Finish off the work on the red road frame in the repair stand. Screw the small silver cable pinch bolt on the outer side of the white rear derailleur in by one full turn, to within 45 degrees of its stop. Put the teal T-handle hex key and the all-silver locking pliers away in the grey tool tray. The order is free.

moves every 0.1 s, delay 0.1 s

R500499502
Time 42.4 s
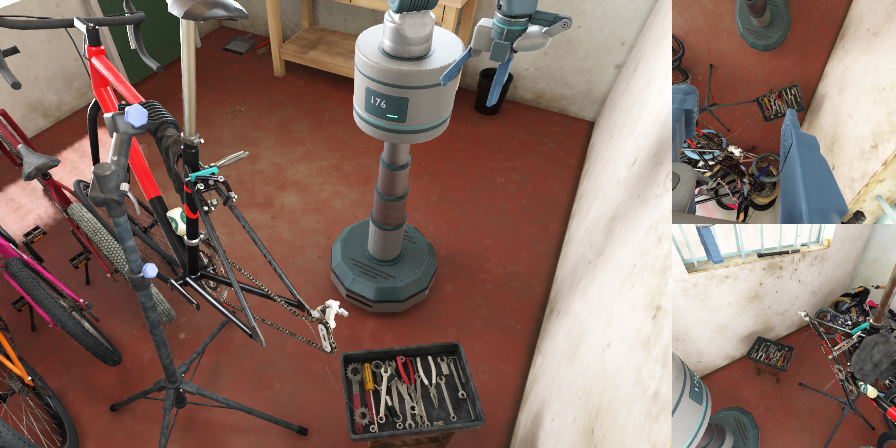C548 R581627454500600501588500452090e562516535

hold
R499502502e500504498
R499505502e500508499
R499509502e500512499
R500512502e500514499
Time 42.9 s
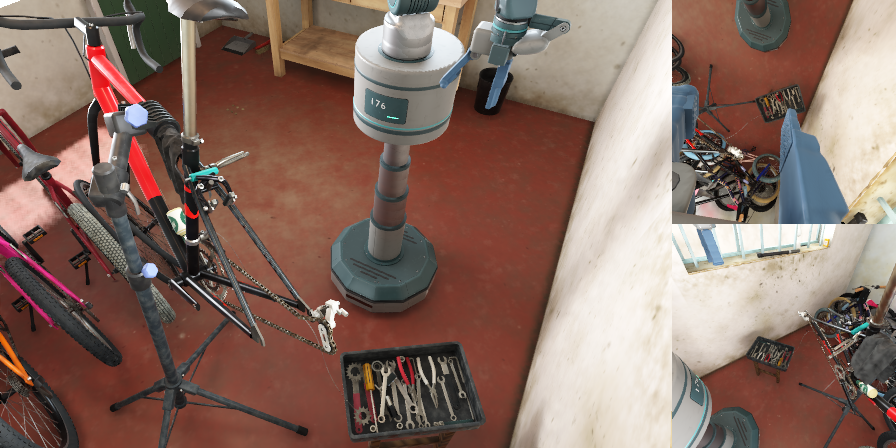C548 R581629454500600501588500452090e562518534

R500515502e500517499
R499518502e500520499
R499521502e500522498
R499524502e500523497
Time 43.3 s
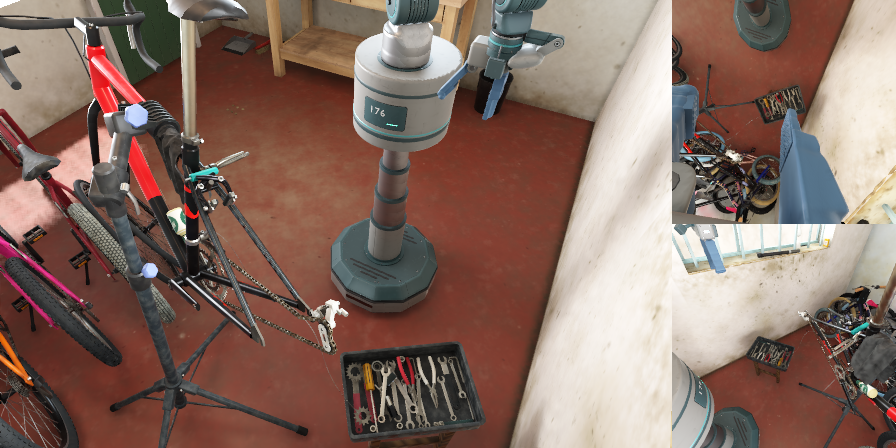C548 R581636454500600501588500452090e562525535

R500525501e501523496
R500522501e500522497
R500519502e500521499
R499520502e500521499
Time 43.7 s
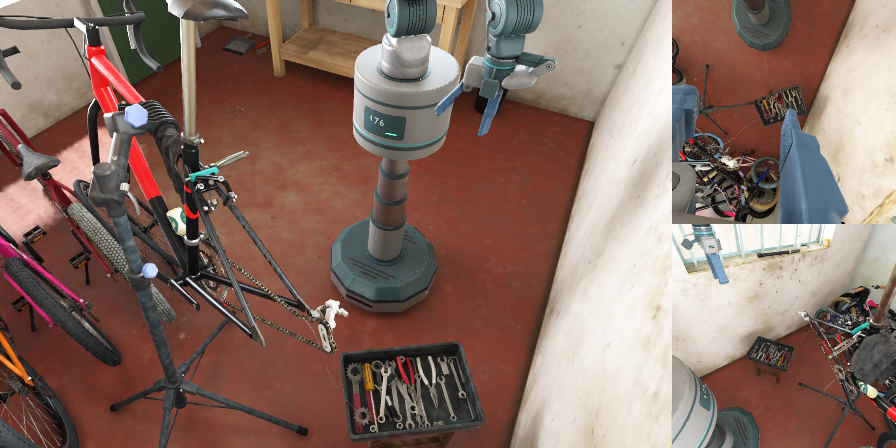C548 R581647454500600501588500452090e562534534

R499519502e500521499
R499519501e500521499
R500519501e500522499
R500519502e500522499
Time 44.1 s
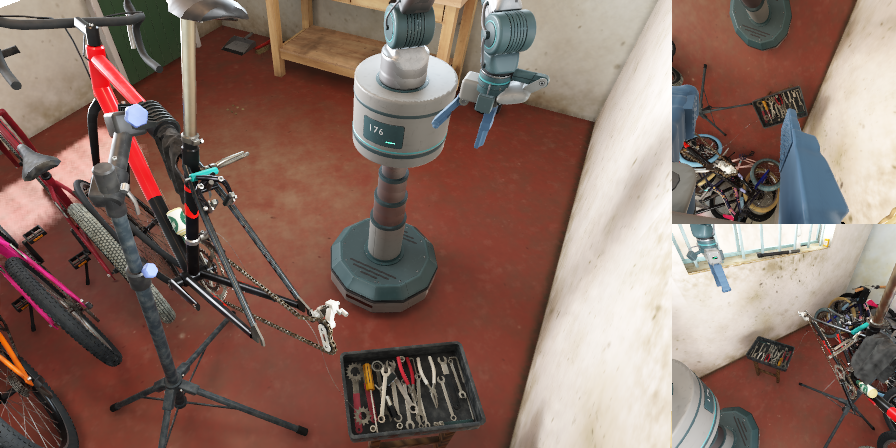C548 R581655454500600501588500452090e562543534

R500520502e500522499
R499519502e500522499
R499521502e500522498
R500520501e500522498
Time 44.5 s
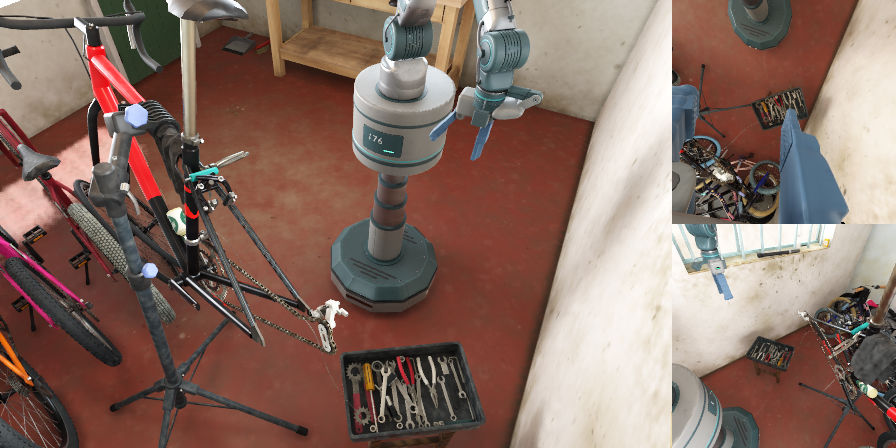C548 R581664454500600501588500452090e562552534

R500520501e500522499
R500520502e500522499
R499520502e500522499
R499520502e500522499
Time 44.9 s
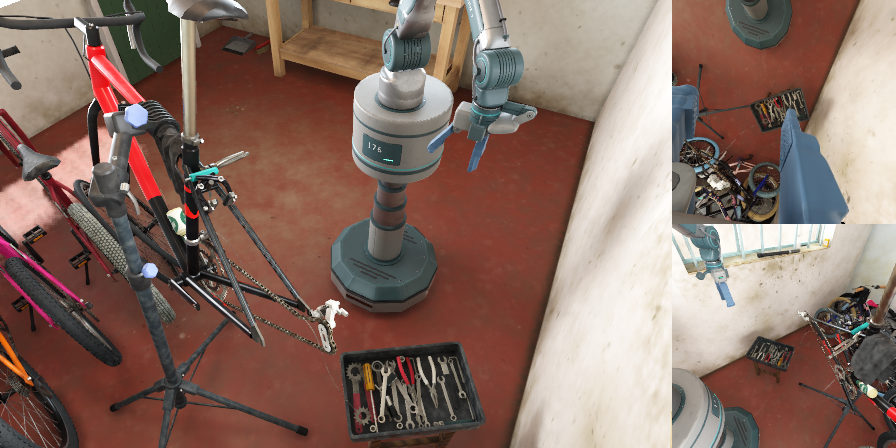C548 R581674454500600501588500452090e562561534

R499519501e500522499
R500520501e500522498
R500520501e500522498
R500520502e500522499
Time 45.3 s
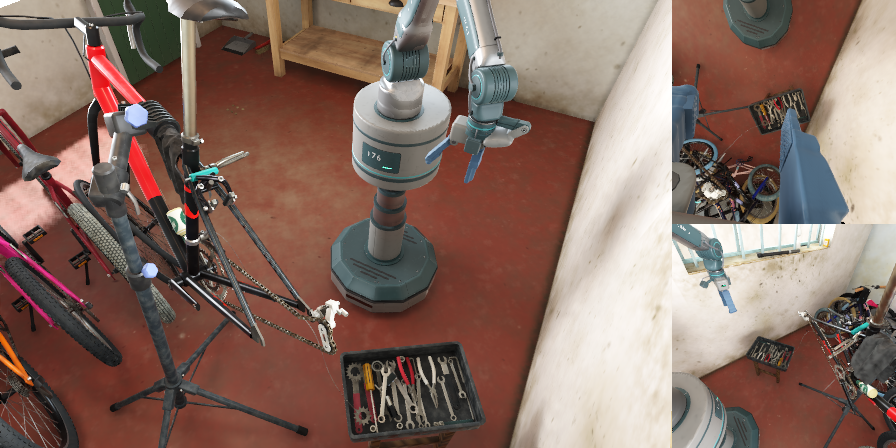C548 R581683454500600501588500452090e562570534

R500519502e500522500
R499520502e500522499
R499520501e500522499
R499520501e500522499
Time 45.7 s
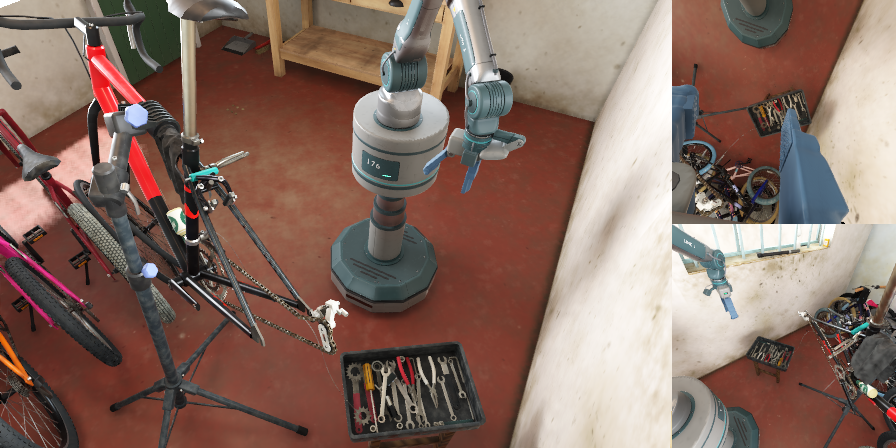C548 R581692454500600501588500452090e562579534

R500521502e500522499
R500521502e500522499
R500520502e500522499
R500519501e500522499
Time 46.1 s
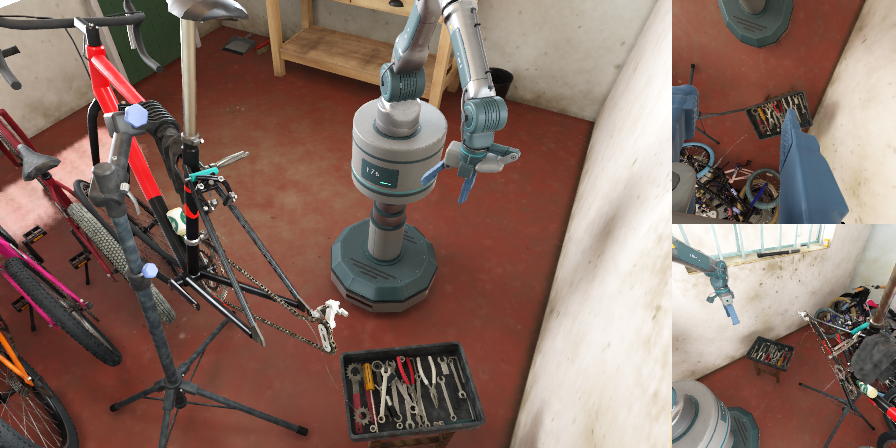C548 R581701454500600501588500452090e562588534

R500520501e500522499
R499521501e500522498
R499520502e500521499
R499518502e500521499
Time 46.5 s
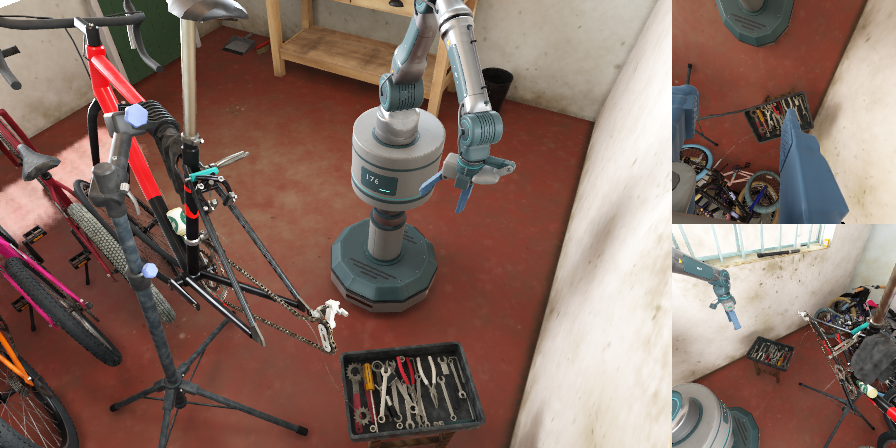C548 R581710454500600501588500452090e562597534

R500518501e500521499
R500520501e500522498
R500521501e500522499
R500519502e500522500
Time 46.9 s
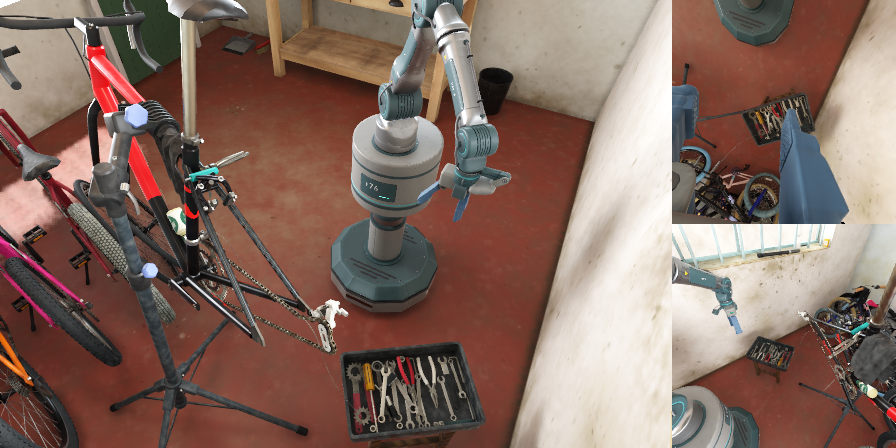C548 R581719454500600501588500452090e562606534

R500515501e500521501
R499512501e499519501
R499509501e500514500
R499506502e500508499
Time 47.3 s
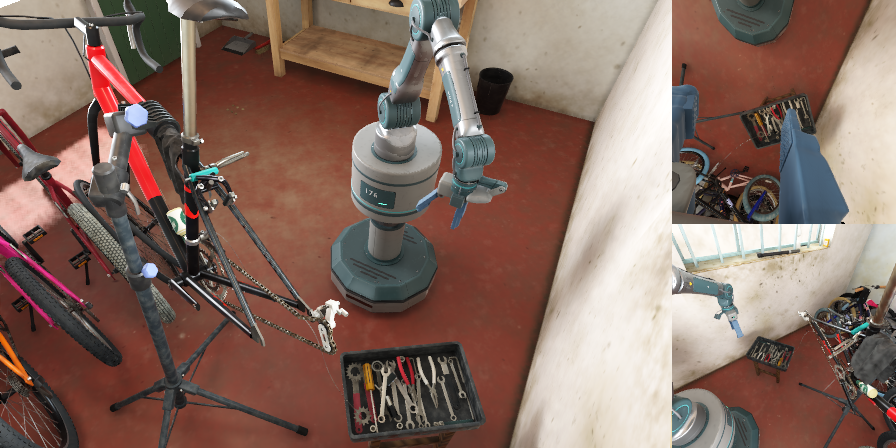C548 R581725454500600501588500452090e562615534

hold
hold
hold
R500500501
hold
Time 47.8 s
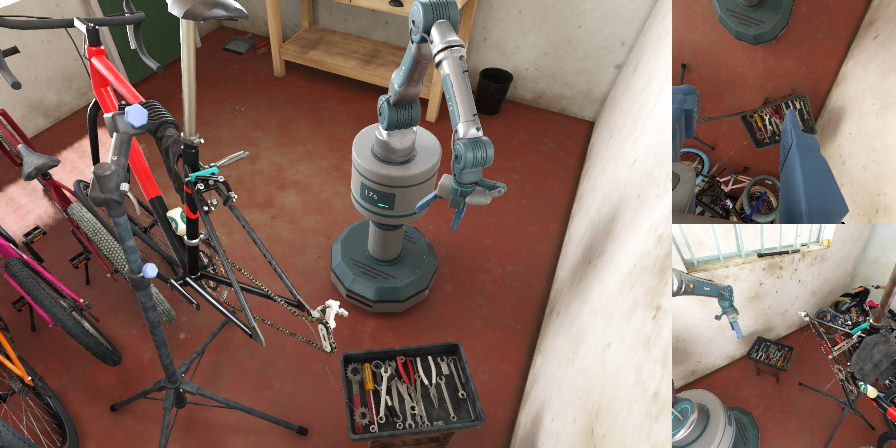C548 R581726454500600501588500452090e562616535

R500499501500500500460
R498498500500495502460
R495498498500487505460
R491498496500479509460
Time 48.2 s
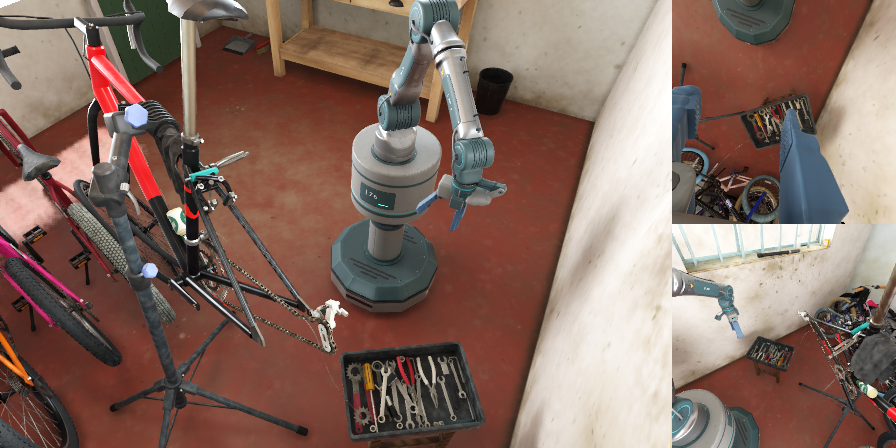C548 R580726454499600501589501454080e562617534

R489498494501472512475
R487497493502468514500
R486497492503467515500
R486497491505467515500
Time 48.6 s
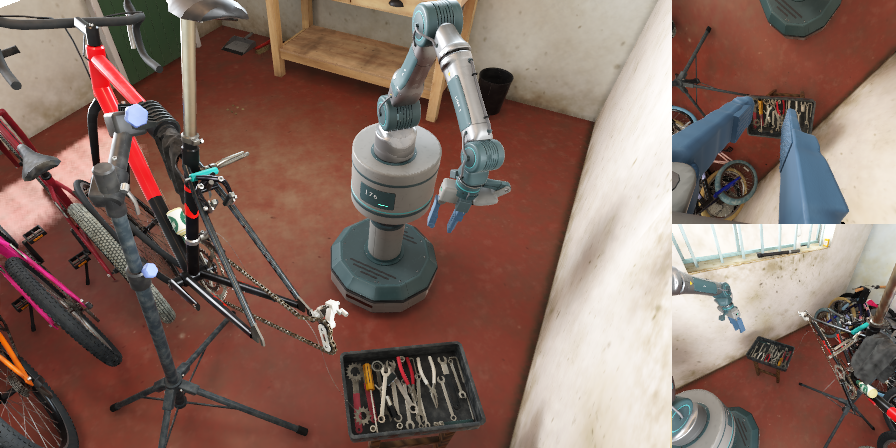C548 R576726451483599499598516490031e564618532

R486496491506467516500
R485496490507468516500
R485496491508469517500
R485496490509470517500
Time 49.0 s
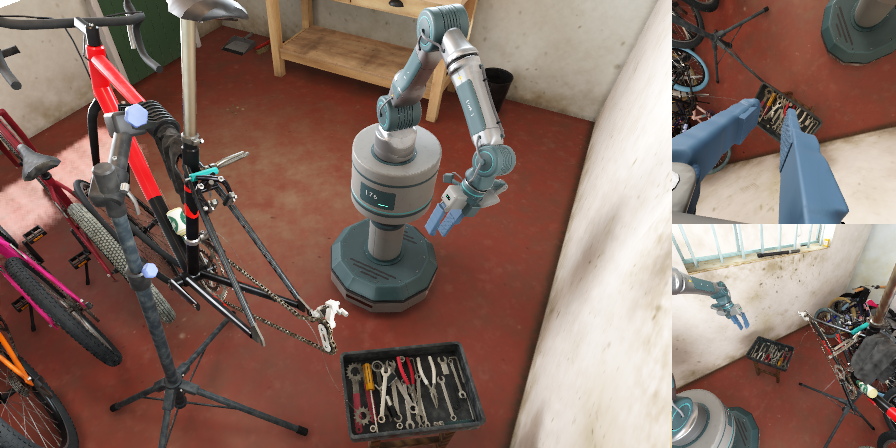C548 R570725447463593494585536538030e568620529

R485496490510471518500
R484495489512471518500
R484495489513472519500
R484494489514473520500
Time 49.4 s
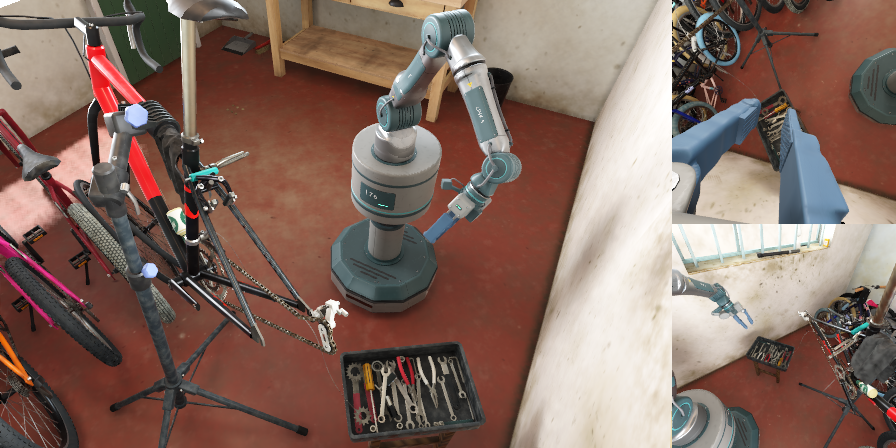C548 R564724442445583488550544575030e571622526

R484494489514474520500
R483494489515475520500
R483494488517476521500
R483494487518477522500
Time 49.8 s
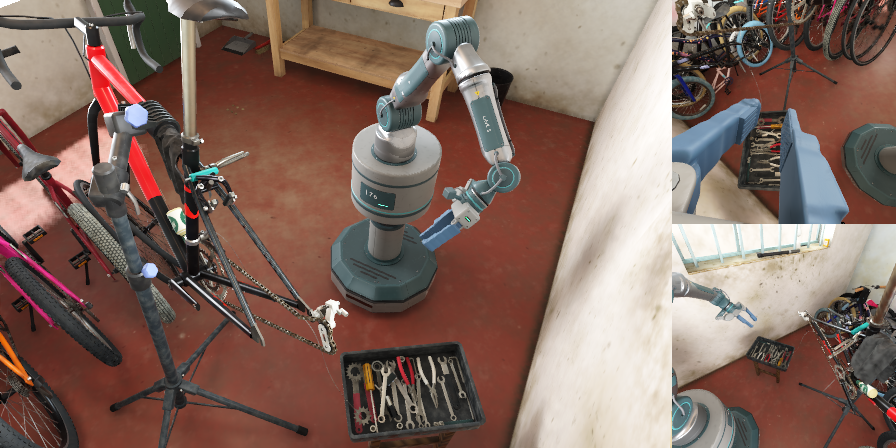C548 R557722436430568480505533594030e573625522

R483494487518478522500
R483493487518479522500
R482493487519480523500
R482493486520481524500
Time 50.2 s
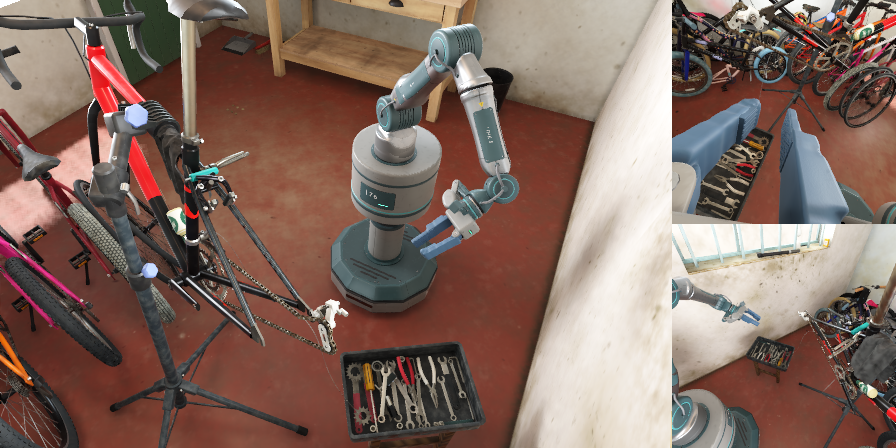C548 R550720430419551471467502594030e575628518

R482493486521482525500
R482492485521484525500
R481492485521485525500
R480492484522486526500
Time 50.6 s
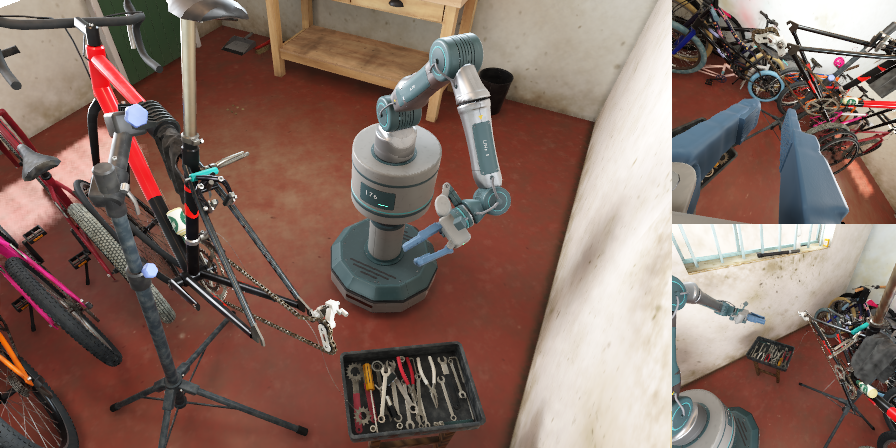C548 R542717423413532461451460577030e575631513

R481492484522487527500
R480492483522488527500
R480492483522489527500
R478492482522491528500
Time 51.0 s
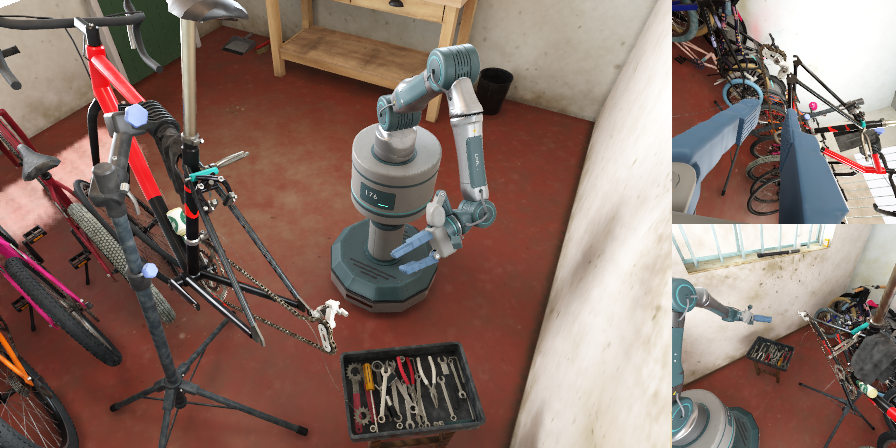C548 R534714416413512452462421549030e573635507

R478491481521492529500
R478491480521493529500
R477491480521494529500
R477491480519495529500
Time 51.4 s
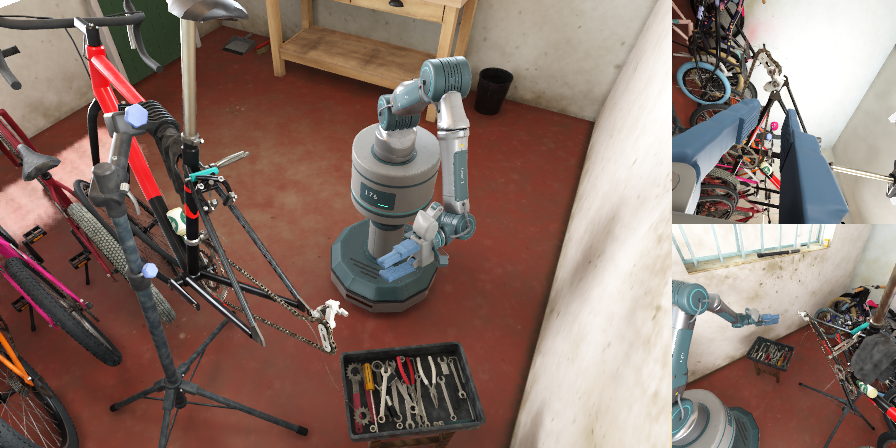C548 R525711407418494443495401516030e567640501

R477491481517496529500
R482493485514497524500
R487494489510498517500
R494495495505499510500
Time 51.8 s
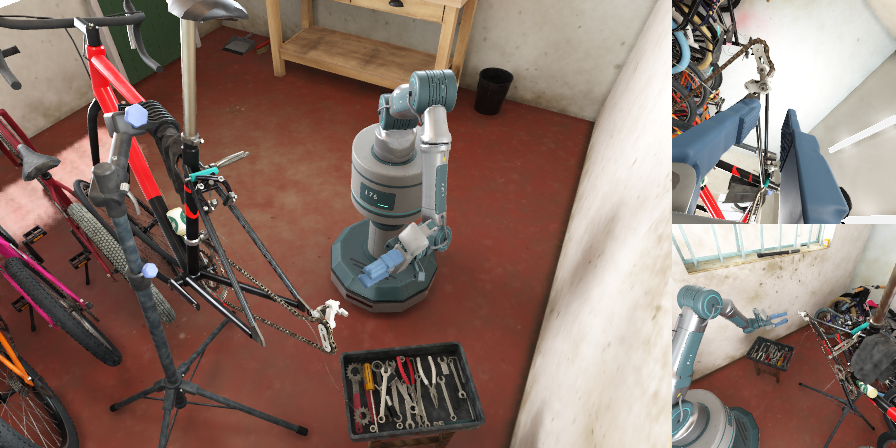C548 R516709398427479435534406492030e559645495

R497497499
hold
hold
hold
hold
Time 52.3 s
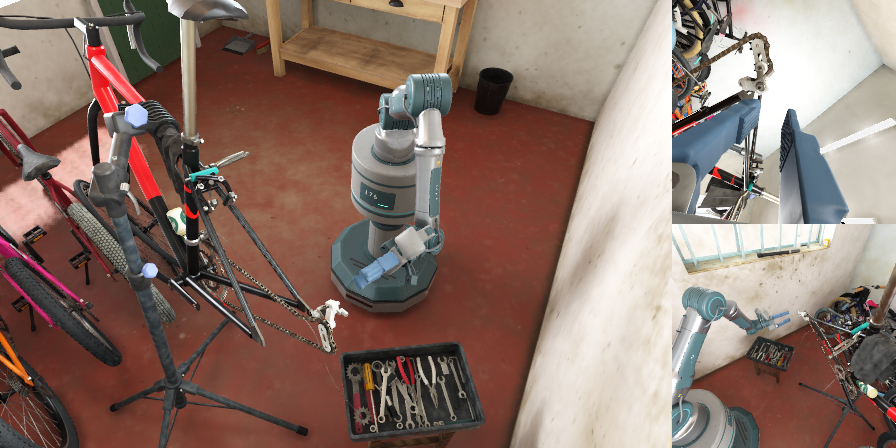C548 R515708396430476433542410488030e557646494

hold
R499497503
hold
hold
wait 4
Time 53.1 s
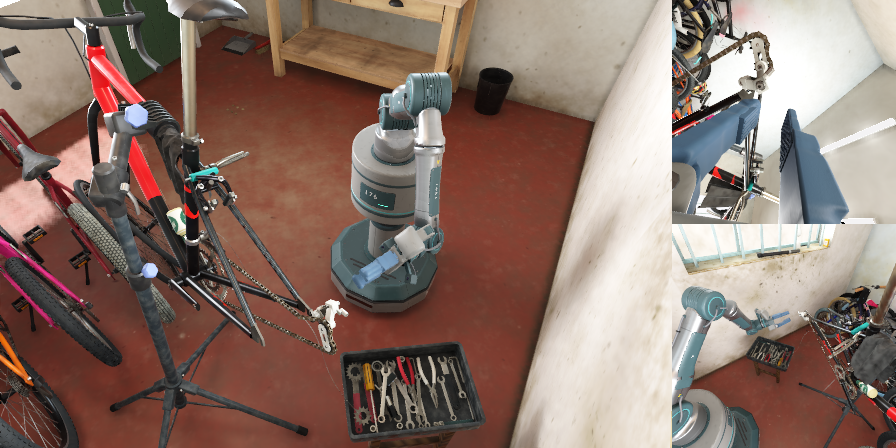C548 R514707397430476433542410488030e557646495

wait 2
R495503497
R489509492
R483514489
R481514488
R484512490
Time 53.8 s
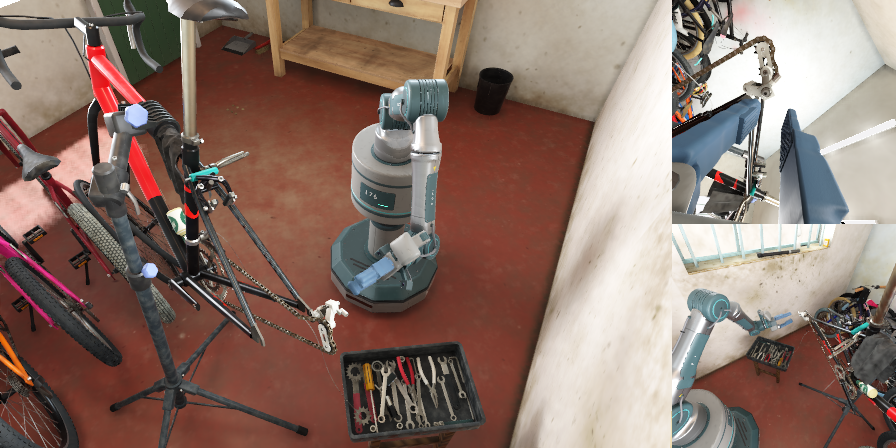C548 R511711393429476433542410488030e555650492

R489508493501500500500
R494503498
hold
hold
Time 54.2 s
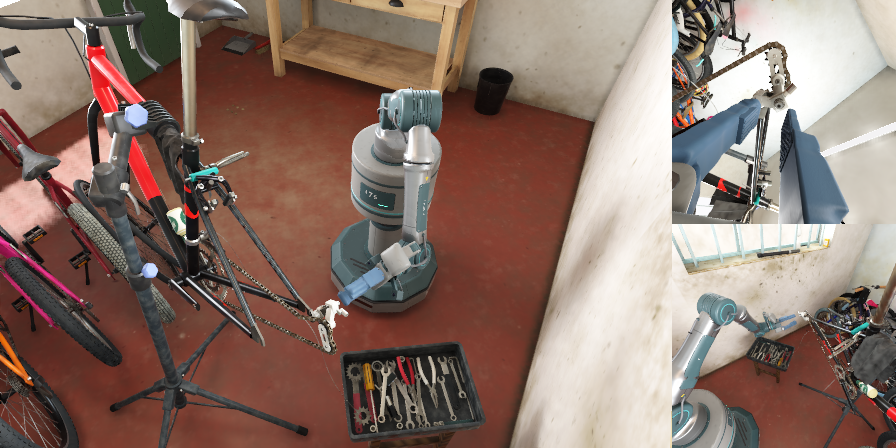C548 R506715390429476433542410487030e552654489

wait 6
R499499501
R498500500
R497500498
R496500498499499500500
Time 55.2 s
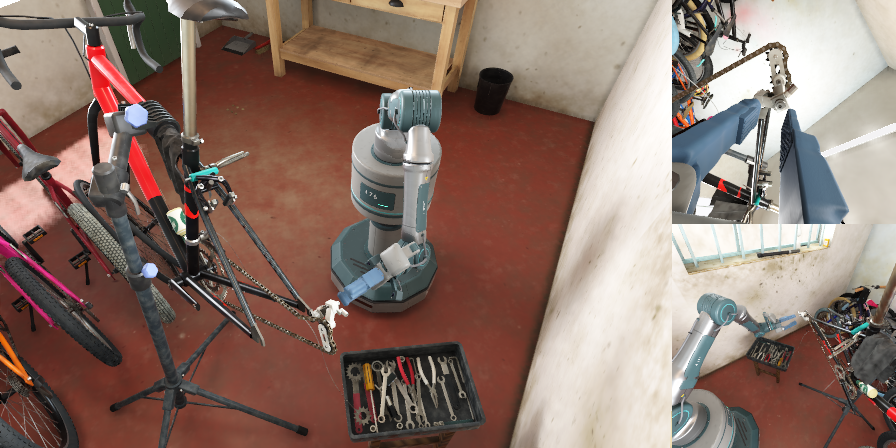C548 R505716390429476433542410487030e552654489

R496500499
R496500499
R496499499
R495500499
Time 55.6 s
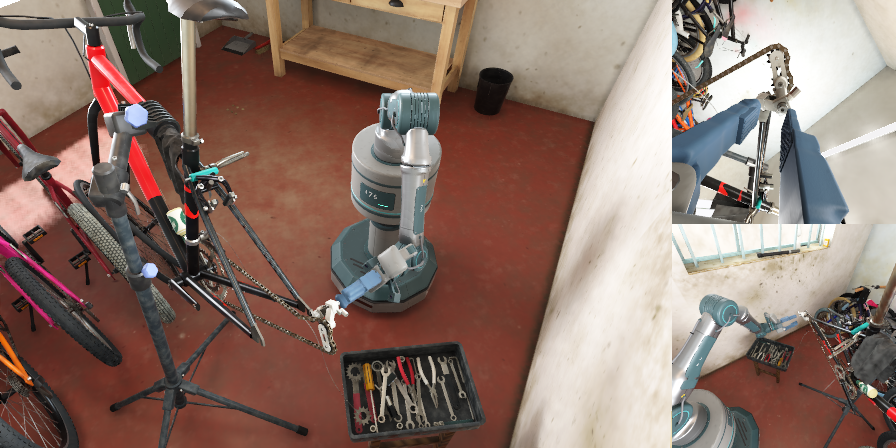C548 R504716388430476433542410488030e551656488

R495500500
R495500500
R496500499
R496500499
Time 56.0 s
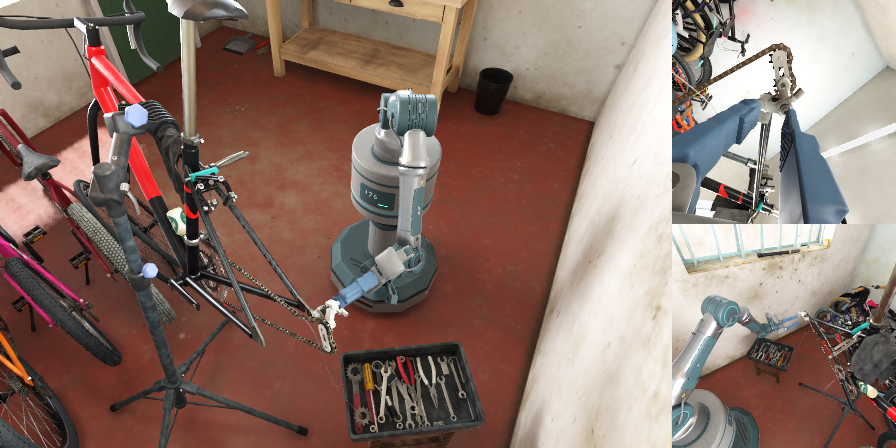C548 R502717388430476433542410488030e549656487

R497499499
R497498499
R497498499
R497498499
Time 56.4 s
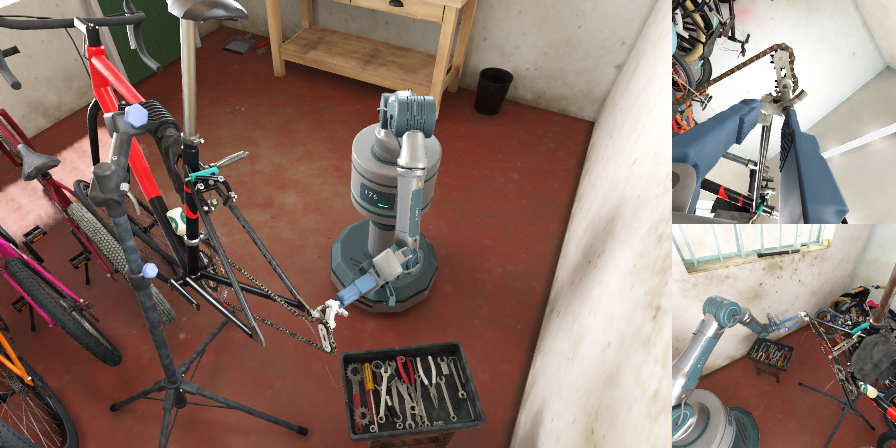C548 R501717386430476433542410488030e549657487

R497498499
R497497499
R497497499
R497497499
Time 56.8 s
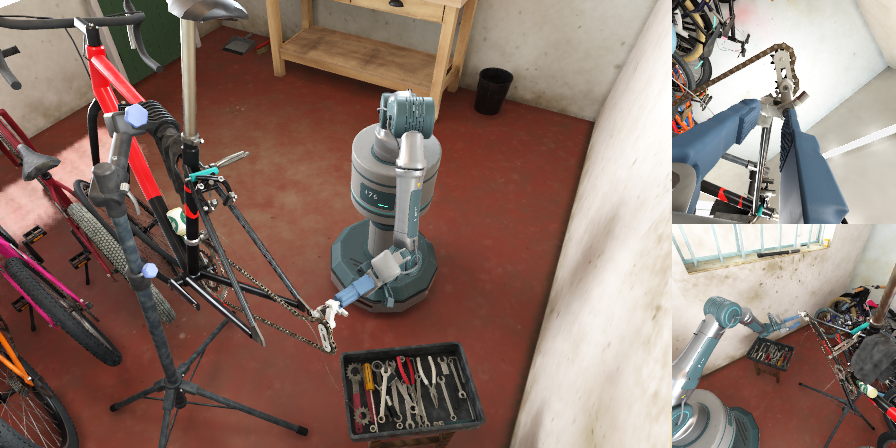C548 R500717385430476433542410488030e548658487

R500498501
hold
hold
R499498502
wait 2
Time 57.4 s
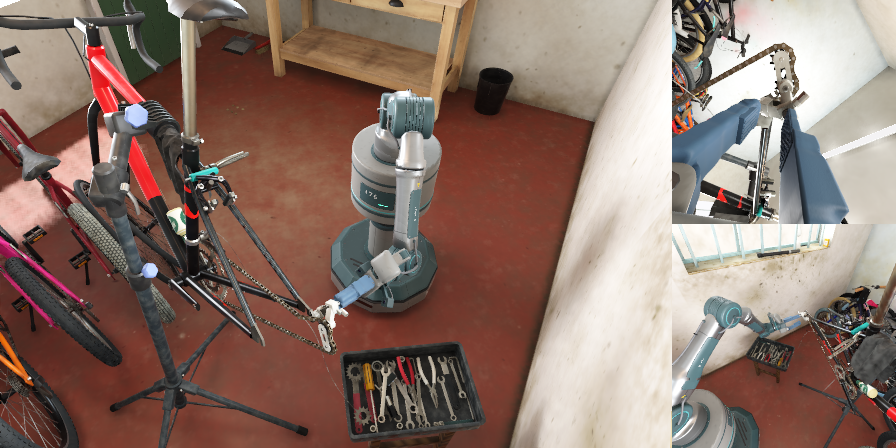C548 R500717385430476433542410488030e548658487

R501496503500501499500
R502494504
R504491503
R503490500
R500492498
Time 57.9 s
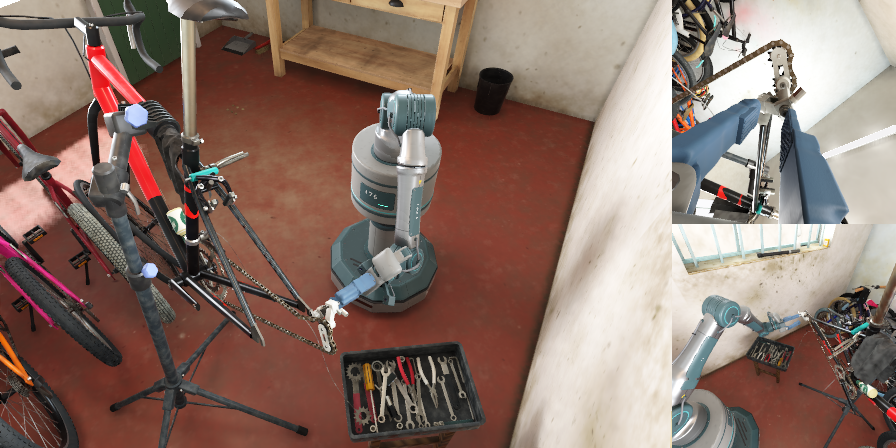C548 R500715386429476433542410488030e549656488

R496495497
R495499498
R496502501
R495506504
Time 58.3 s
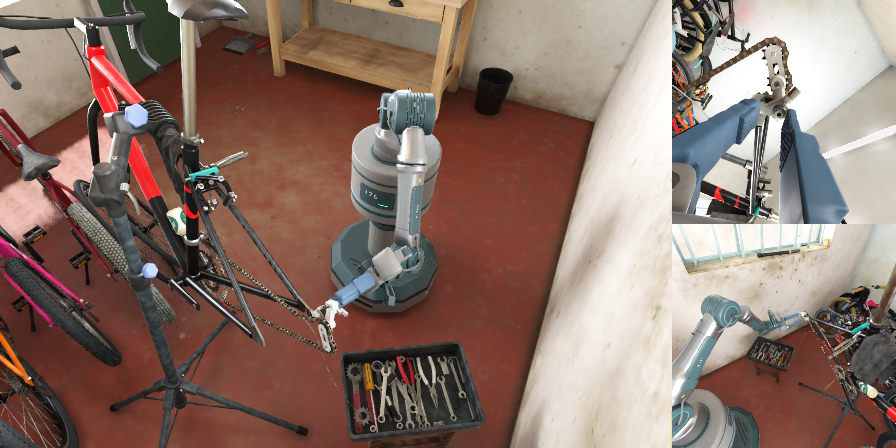C548 R500714384429477433541410488030e548656488

R492508506
R492509507
R492510506500501498500
R493511505492498489500
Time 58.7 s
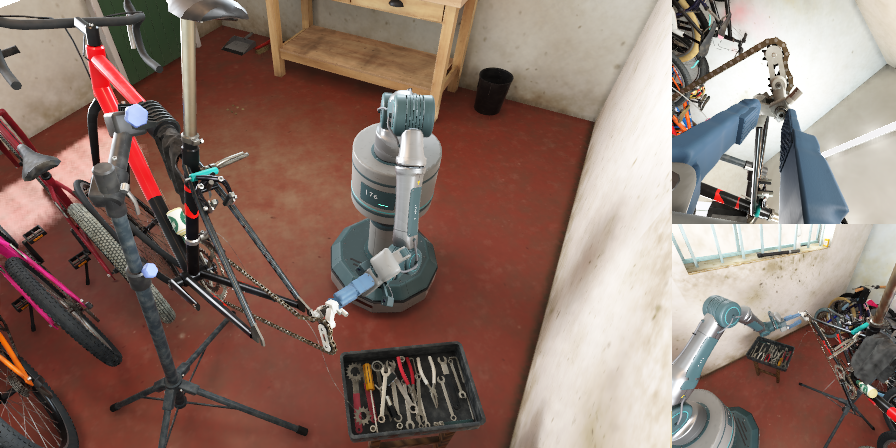C548 R499714384430475433543410490030e548657487

R493513505482495480500
R493514504477493475500
R494514502476492473500
R496515501476492473500
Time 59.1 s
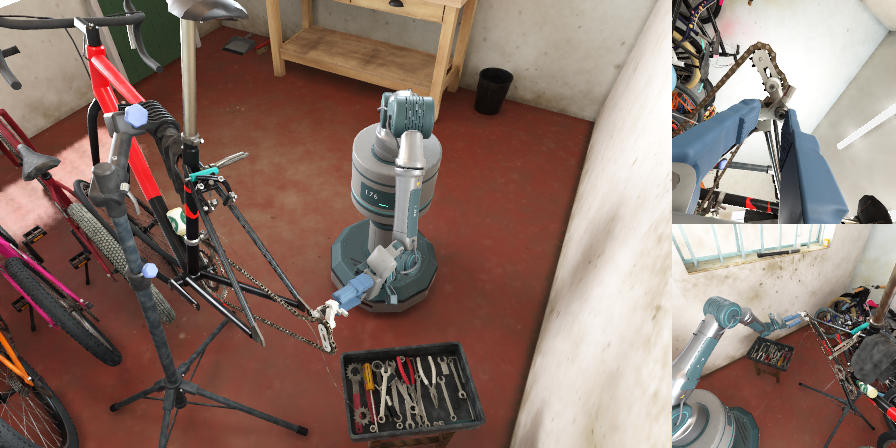C548 R499714385430473433522404515030e547658486

R497515499476492473500
R498515498477491474500
R499515496477491474500
R501514495477491473500
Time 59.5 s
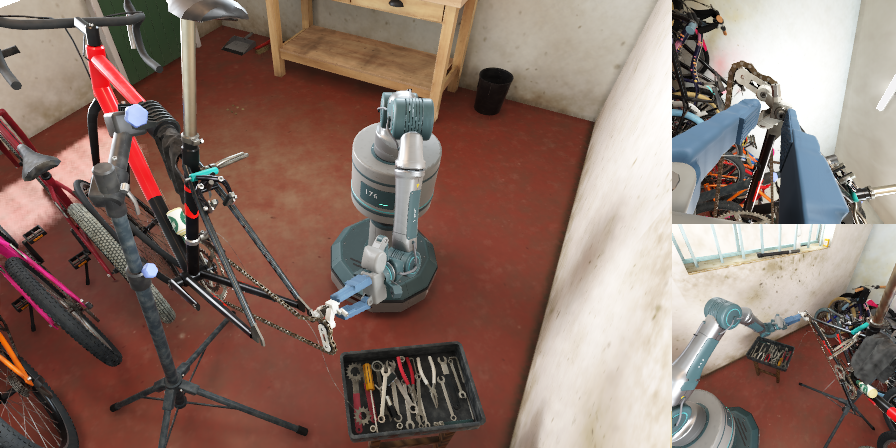C548 R499715385430473434484416552030e547659486

R502513494477490473500
R505512492477489474500
R506511491476489474500
R507509490476489474500
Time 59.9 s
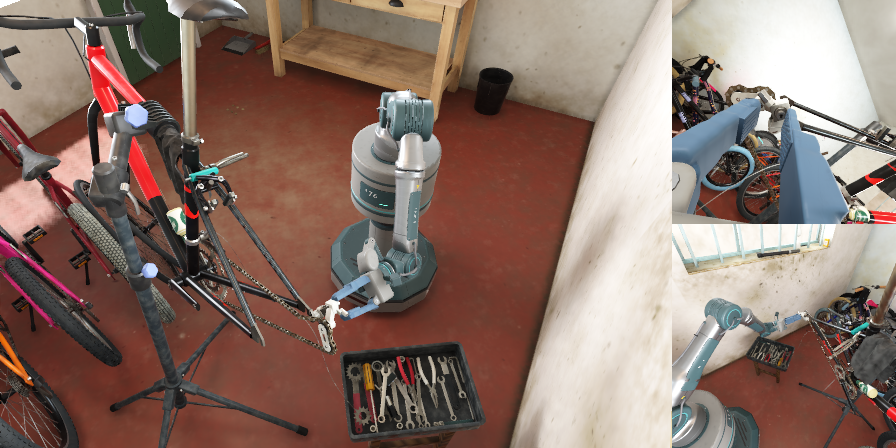C548 R498716385428474435451452573030e548660485

R509507490476489475500
R510505489476488475500
R511503489476488476500
R512501489476488476500
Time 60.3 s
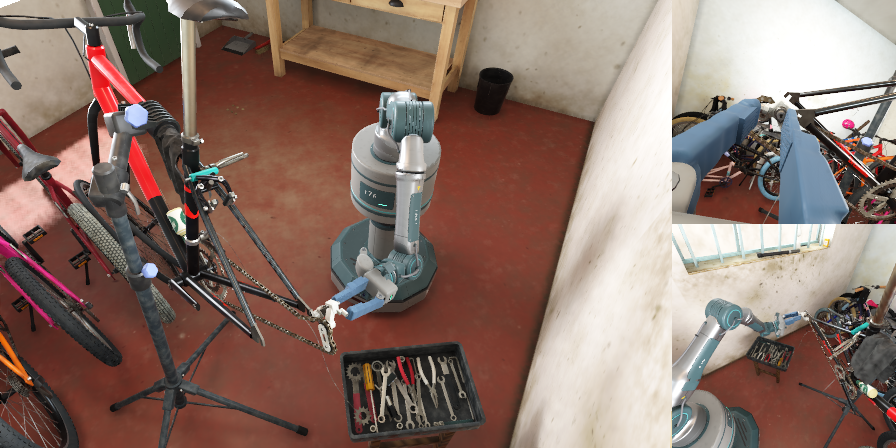C548 R498717384427475436434502575030e549661485

R512499489475487476500
R513496490474487476500
R513493491474487476500
R512491493474488476500
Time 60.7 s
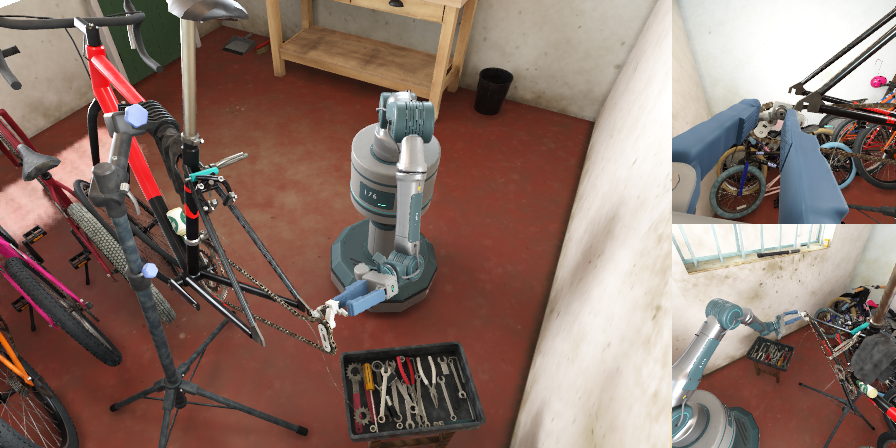C548 R499718383427476436434551555030e549661485

R511489494473488477500
R511487495473488477500
R510487497474489479500
R507490499483493487500
